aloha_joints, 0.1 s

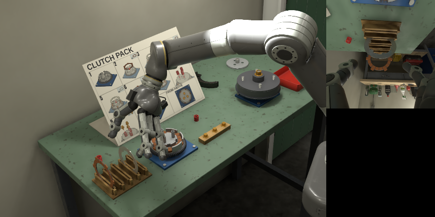R joints -44 31 -48 95 45 78 150, 668 239 127, 21 58 -79, -94 35 1, 112, tips 0 -69 176, 30 125 157, 0 66 178, -30 123 158. Torso joints 623. Base. Camera 56 1055 897, 42 -72 -55, -88 -46 -7
[-0.765, 0.545, -0.845, 1.655, 0.791, 1.357, 2.613, 0.73, 0.000, -0.069, 0.176, 0.030, 0.125, 0.157, 0.000, 0.066, 0.178, -0.030, 0.123, 0.158, 0.623, 0.000, 0.000, 0.000]

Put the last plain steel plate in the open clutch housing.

[-0.748, 0.572, -0.822, 1.674, 0.829, 1.336, 2.572, 0.73, 0.000, -0.068, 0.176, 0.030, 0.125, 0.157, 0.000, 0.066, 0.178, -0.030, 0.125, 0.157, 0.623, 0.000, 0.000, 0.000]
